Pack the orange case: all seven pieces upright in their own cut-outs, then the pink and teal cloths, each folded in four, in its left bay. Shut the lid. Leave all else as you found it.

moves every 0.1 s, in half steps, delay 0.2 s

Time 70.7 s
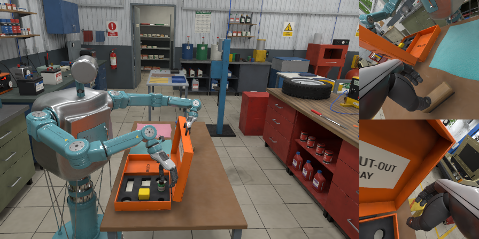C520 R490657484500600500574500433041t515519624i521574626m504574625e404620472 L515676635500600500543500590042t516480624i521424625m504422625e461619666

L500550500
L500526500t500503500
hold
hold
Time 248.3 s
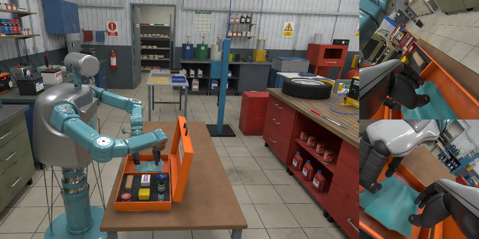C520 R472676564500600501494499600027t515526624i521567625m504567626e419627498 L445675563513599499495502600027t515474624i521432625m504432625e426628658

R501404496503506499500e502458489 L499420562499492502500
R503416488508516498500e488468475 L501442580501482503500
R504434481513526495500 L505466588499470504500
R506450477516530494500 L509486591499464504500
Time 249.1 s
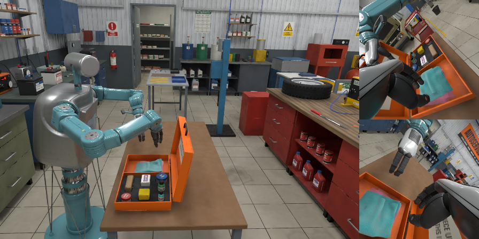C520 R473645559508599514522484596027t515526624i521567625m504567626e412616487 L446654595509600500462503592027t515474624i521432625m504432625e423616688

R506460480516532494500 L508498588499462504500
R505460479516532494500 L508498588498462506500
R505462479516532494500 L508496588498462506500e458490561
R505462479516532494500 L508496588499462504500
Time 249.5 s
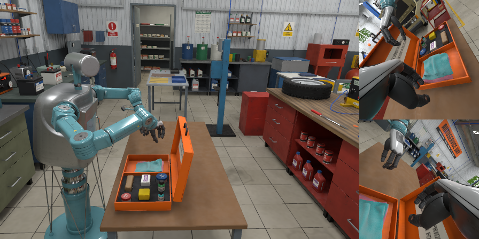C520 R475636555517596523543472586027t515526624i521567625m504567626e404614480 L448654614505600500438503578027t515474624i521432625m504432625e415617703

R505462479516532494500 L508496588499462504500
R505460479514532493500 L507498585499464504500
R506460480514532493500 L508498578499466504500
R506460480516532494500 L506498562499472504500
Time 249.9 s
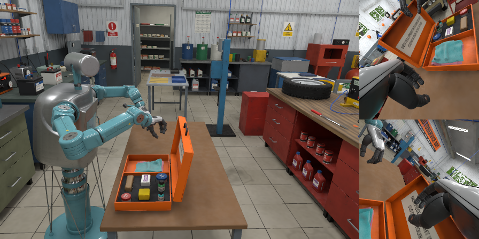C520 R476629551526593528558462572027t515526624i521567625m504567626e398612476 L449653630502600500420502560027t515474624i521432625m504432625e408615712

R505462479516532494500 L504498544501482503500
R505462479516532494500 L503500521502492501500
R504462481517532492500 L501500506500496500500
R505462482514530493500
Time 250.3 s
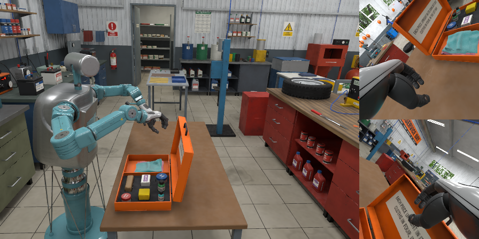C520 R478620547537588530571452552027t515526624i521567625m504567626e392610473 L450653642500600500411500546027t515474624i521432625m504432625e401615720

R504464483513528495500 L500500500
R503472488512522496500
R503482492509516497500
R502490494
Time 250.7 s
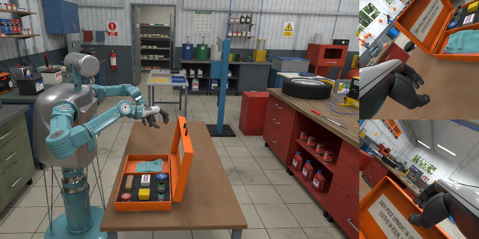C520 R479612543548582531578444528027t515526624i521567625m504567626e389609471 L450653642500600500411500545027t515474624i521432625m504432625e400615720

R501496498501502498500e495494497
R500500500
hold
hold
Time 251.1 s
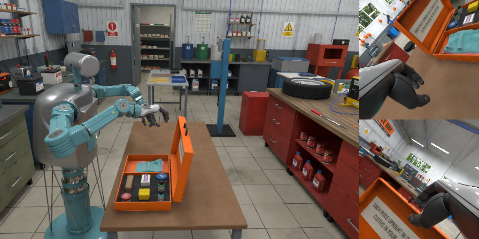C520 R479610542550581531578442524027t515526624i521567625m504567626e388608471 L450653642500600500411500545027t515474624i521432625m504432625e400615720

hold
B500501499
B496508493
B489520481
B482533468
B478542458
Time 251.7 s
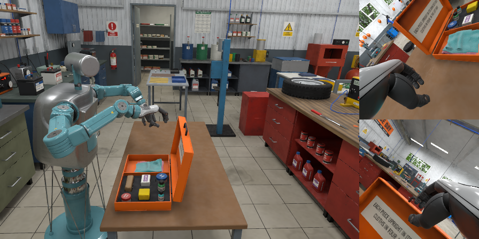C520 R476611542551581529579442522027t515526624i521567625m504567626e382608473 L450653642500600500412500547027t515474624i521432625m504432625e401615722

B476548453
B476548453
B477544458
B481535466
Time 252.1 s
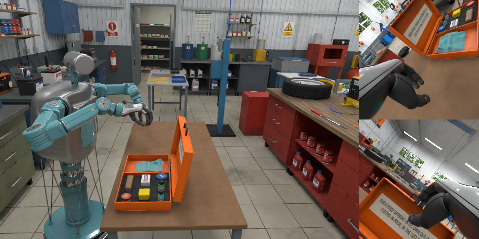C520 R458610543554581523581442513027t515526624i521567625m504567626e361608484 L444653646500600500418500557027t515474624i521432625m504432625e405615729

B488523477
B495510489
hold
hold
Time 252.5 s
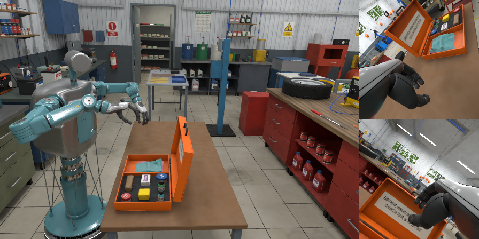C520 R444610546556581517581442505027t515526624i521567625m504567626e338608498 L440653650500600500424500565027t515474624i521432625m504432625e410615737

hold
hold
hold
hold
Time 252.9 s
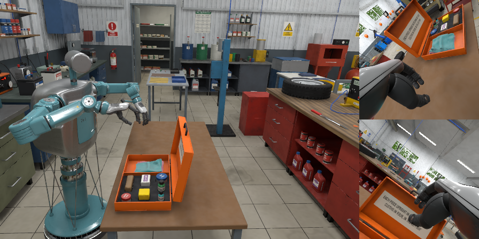C520 R444610545556581518581442505027t515526624i521567625m504567626e339608498 L440653649500600500424500565027t515474624i521432625m504432625e410615737

R518498498
R539496495
R566492492
R586490488
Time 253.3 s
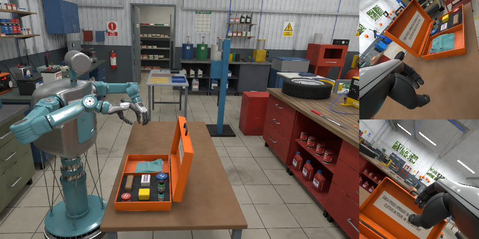C520 R448610545556581518582442505027t515526624i521567625m504567626e342608499 L440653649500600500424500565027t515474624i521432625m504432625e410615737

R600488488
R606488487500502500500
R607486486
R607486486e584484547
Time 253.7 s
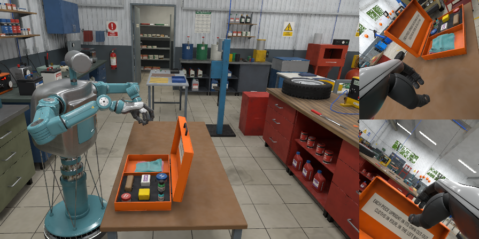C520 R465608543556581518582443505027t515526624i521567625m504567626e355609502 L440653649500600500424500565027t515474624i521432625m504432625e410615737

R607486486
R607488486
R600500491
R590514496
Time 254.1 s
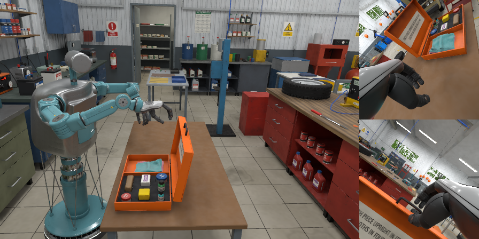C520 R487605540555581518582443505027t515526624i521567625m504567626e373607512 L440653649500600500424500565027t515474624i521432625m504432625e410615737

R569532501
R552544506498502499500
R537544506
R527536506
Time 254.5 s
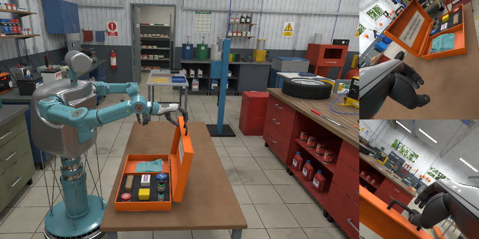C520 R505611539555581518582443505027t515526624i521567625m504567626e390606530 L440653649500600500424500565027t515474624i521432625m504432625e410615737

R515522503
hold
hold
hold
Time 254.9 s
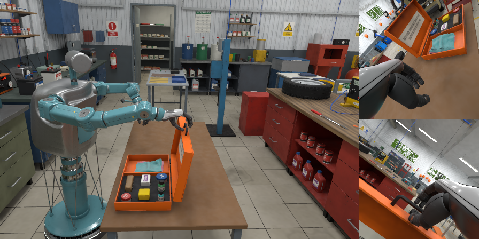C520 R509615540556581517582443505025t515527624i521567625m504567626e393607534 L440653649500600500424500565027t515474624i521432625m504432625e410615737

Rt500501501i500499501m500497500
Rt500503501i500497501m500494500
Rt500503500i500496500
Rt499504500i500493500m500494500
Rt499505500i500493500m500494500
Rm500494500
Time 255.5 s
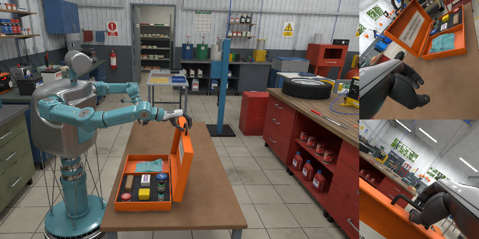C520 R509616540556581517582443505019t516530625i521565626m504563626e393607534 L440653649500600500424500565027t515474624i521432625m504432625e410615737

Rt500505500i500495500m500494500
Rt500505500i500499499m500499499
Rt500505500i500499499
Rt500505500
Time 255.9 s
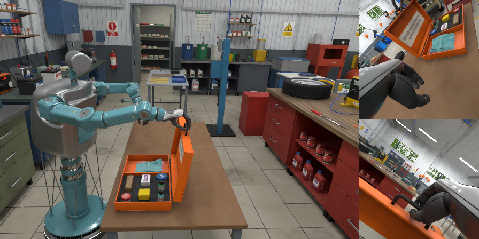C520 R509616540556581517582443505009t515535625i521560626m504557626e393607534 L440653649500600500424500565027t515474624i521432625m504432625e410615737

Rt500505500
Rt500504498i500496499m500497499
Rt501509496i499491497m500495498
Rt502515493i499487495m500493497
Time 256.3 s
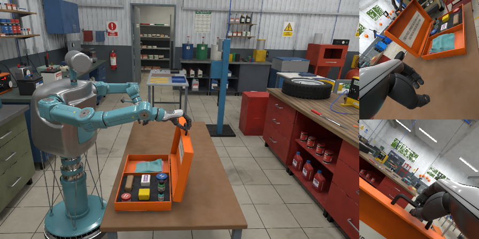C520 R509616540556581517582443505003t515541625i521560626m504558625e393607534 L440653649500600500424500565027t515474624i521432625m504432625e410615737

R496498499t502516493i499487495
R481492499
R459488496
R430486493499500497500e435510414
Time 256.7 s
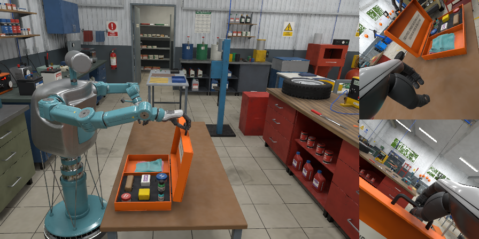C520 R509616540556581517582443505000t515544623i521557625m504554624e392608532 L440653649500600500424500565027t515474624i521432625m504432625e410615737

R405488494
R389494492501500498500
R385502492501500498500
R386512493501498498500
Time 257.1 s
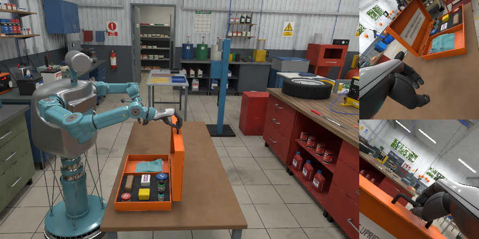C520 R496614539557581516581442505000t516544623i521556624m504554624e381610519 L440653649500600500424500565027t515474624i521432625m504432625e410615737

R388520494501498498500
R391530493
R394540493501500498500
R398548493
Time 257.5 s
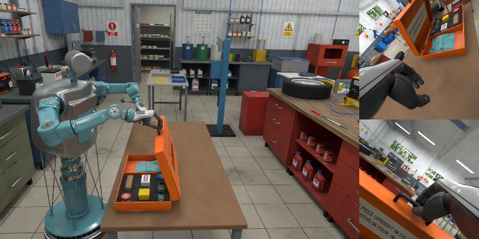C520 R473617538558580517580440504000t516545623i521556624m504553623e360614504 L440653649500600500424500565027t515474624i521432625m504432625e410615737

R402556494501498498500
R408566493501498498500
R414572495
R427570497500500500500t500512495m501498499
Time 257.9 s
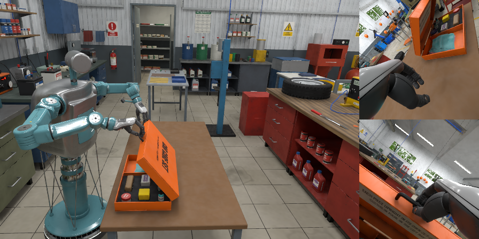C520 R452628537560578517579439504000t516545622i521555624m504552623e338614498 L440653649500600500424500565027t515474624i521432625m504432625e410615737

R440568496
R447568496500500500500
R452572496499500497500
R456576497
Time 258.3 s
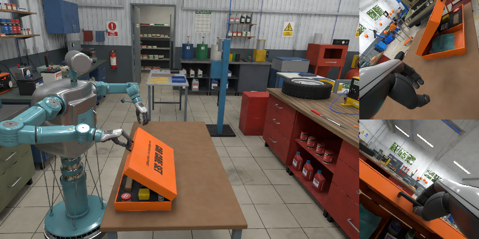C520 R437643536561578517578438504000t515546622i521555624m505552623e323610497 L440653649500600500424500565027t515474624i521432625m504432625e410615737

R461580497
R466582496
R475576498501500498500t502512494
R482564498
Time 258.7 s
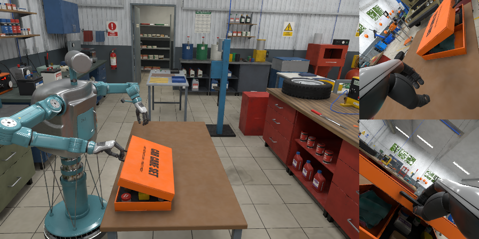C520 R428658536562577517577437504000t515546622i521555624m505552623e319609498 L440653649500600500424500565027t515474624i521432625m504432625e410615737

R487554498t500493502i500504501m499501502
R491552499500500500500m499499502
R494550498
R497548498t500501500i500498500m500501500
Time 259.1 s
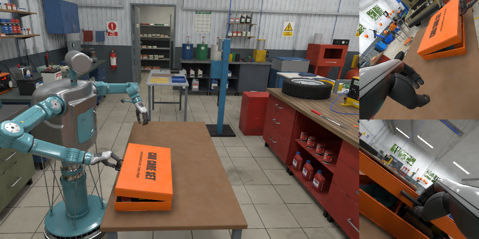C520 R423672536562576518577436504000t515546622i521556624m505552623e321613498 L440653649500600500424500565027t515474624i521432625m504432625e410615737

R498532499t501511496i500493497m501499498
Rt502519493i499488496m501497497
R500502500i499490496m500496498
hold
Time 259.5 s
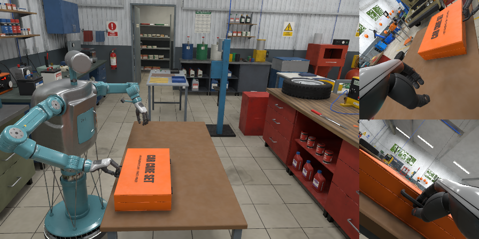C520 R422681535563576518577436504000t515543623i521556625m504552624e323618498 L440653649500600500424500565027t515474624i521432625m504432625e410615737

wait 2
Ri500490496
R501500498
R502500497
hold
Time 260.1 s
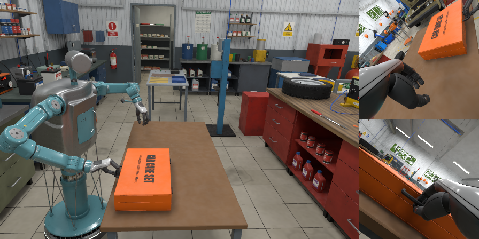C520 R422681535562576517577436504000t515547622i521555624m504552624e323618498 L440653649500600500424500565027t515474624i521432625m504432625e410615737

hold
Rm501496498
Rt502508496i499493497m501499499
Rt501495500i500502500m500506501
Rt500483502i500509501m500511501
Rt500481502i500511501m500512501
Rt500485502i500509501m500511501
